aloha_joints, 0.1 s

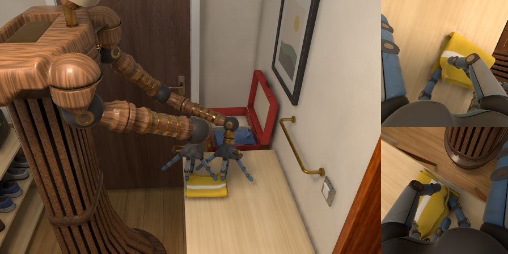R joints -17 64 -113 66 82 -86 19, 431 142 109, -15 -44 -89, 29 84 -46, 30, tips 0 -25 179, 144 0 159, 0 25 178, -146 0 158. L joints 51 40 -89 80 67 -78 98, 616 126 110, -15 -43 -89, -30 -84 46, 30, tips 0 25 179, 143 0 160, 0 -25 179, -146 0 158. Torso joints 573. Base. Camera 381 -1128 1341, 4 81 -58, 100 -5 -1
[0.883, 0.697, -1.551, 1.388, 1.174, -1.355, 1.704, 0.15, 0.000, 0.025, 0.179, 0.143, 0.000, 0.160, 0.000, -0.025, 0.179, -0.146, 0.000, 0.158, -0.294, 1.115, -1.974, 1.149, 1.439, -1.494, 0.336, 0.16, 0.000, -0.025, 0.179, 0.144, 0.000, 0.159, 0.000, 0.025, 0.178, -0.146, 0.000, 0.158, 0.573, 0.000, 0.000, 0.000]

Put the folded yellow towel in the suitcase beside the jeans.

[0.883, 0.699, -1.552, 1.388, 1.170, -1.358, 1.708, 0.15, 0.000, 0.025, 0.179, 0.147, 0.000, 0.156, 0.000, -0.025, 0.179, -0.146, 0.000, 0.157, -0.294, 1.114, -1.970, 1.148, 1.437, -1.490, 0.332, 0.16, 0.000, -0.025, 0.179, 0.146, 0.000, 0.157, 0.000, 0.026, 0.179, -0.146, 0.000, 0.157, 0.573, 0.000, 0.000, 0.000]
